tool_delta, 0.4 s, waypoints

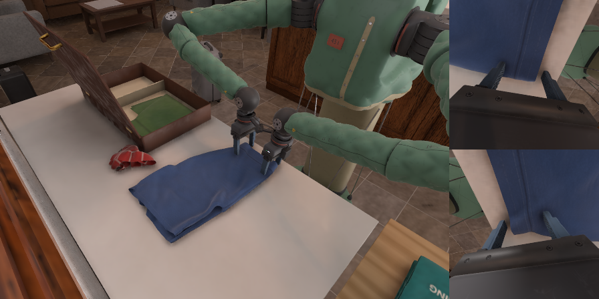R 88 715 806, 1 99 -10, -73 -7 -68, 75. L 182 717 705, -11 99 1, 72 7 69, 75. Base. Camera 736, 1 67 74, 100 -1 0

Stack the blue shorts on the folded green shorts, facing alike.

R499500506500500500500 L501500505500500500500 B500500500
